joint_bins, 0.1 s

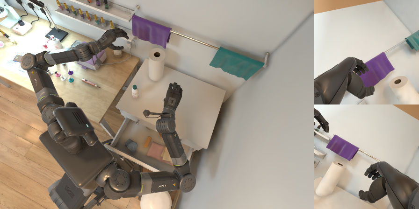R joints 66 42 -38 126 35 -60 47, 535 -83 614, 59 42 -69, 66 25 71, 48, tips 15 15 124, 21 78 125, 4 79 125, -13 79 122, -27 81 109. L joints 112 78 -82 123 38 -41 66, 546 280 692, 76 -19 -62, -62 6 -78, 48, tips 15 -15 124, 21 -78 125, 4 -79 125, -13 -79 122, -28 -81 109. Torso joints 218. Base. Camera 148 -302 1397, 33 25 -91, 69 -73 5

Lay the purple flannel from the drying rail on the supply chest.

133 116 125 120 118 129 128 127 128 128 128 128 128 128 128 128 128 128 128 128 128 128 128 126 125 129 126 118 124 135 127 128 128 128 128 128 128 128 128 128 128 128 128 128 128 128 128 128 128 128
